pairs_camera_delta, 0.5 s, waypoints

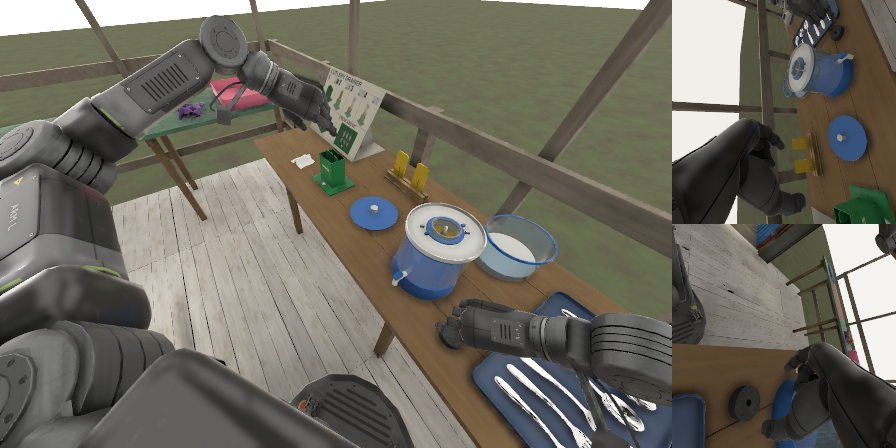R 252 211 446, 10 32 94, -98 -14 15, 49, tips 15 3 124, 15 90 126, 6 43 74, -10 40 66, -21 39 59. L -43 -223 527, 29 12 95, -90 -31 31, 45, tips 15 -6 125, 15 -87 126, 6 -44 74, -10 -41 65, -22 -39 60. Base. Head 24 45. Camera 575, -2 -67 -75

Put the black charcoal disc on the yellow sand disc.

R: position x=+10 y=+32 z=+36 rotation rx=-0.9 ry=+0.1 rz=-0.1 grip=-1 thumb thumb_x=+0 thumb_y=+0 thumb_z=+0 index index_x=+0 index_y=+0 index_z=+0 middle middle_x=+0 middle_y=+0 middle_z=+0 ring ring_x=+0 ring_y=+0 ring_z=+0 little little_x=+0 little_y=+0 little_z=+0 | L: position x=+0 y=-1 z=+1 rotation rx=-0.1 ry=-0.3 rz=+0.0 thumb thumb_x=+0 thumb_y=-1 thumb_z=+0 index index_x=+0 index_y=+0 index_z=+0 middle middle_x=+0 middle_y=+0 middle_z=+0 ring ring_x=+0 ring_y=+0 ring_z=-1 little little_x=+0 little_y=+0 little_z=+0 | base forward=+0 left=+0 turn_left=+0.0
